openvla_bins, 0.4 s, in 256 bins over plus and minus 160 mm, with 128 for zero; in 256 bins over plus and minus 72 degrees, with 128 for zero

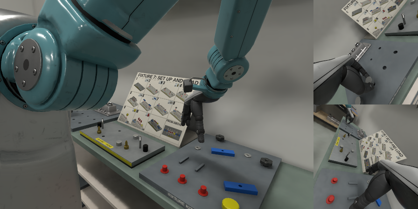R 103 72 524, -4 97 25, -21 -26 94, 96, tips 15 -12 123, 21 106 124, 4 106 125. L -484 32 991, -3 97 26, -84 11 -54, 8, tips 15 -28 125, 16 -60 126, 7 -43 72. Base. Camera 355, 4 -97 -25

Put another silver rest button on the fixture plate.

128 128 128 128 128 128 255 128 128 128 128 128 128 128 128 128 177 116 96 128 129 128 0 129 126 127 128 129 127 128 128 126 128 128 128
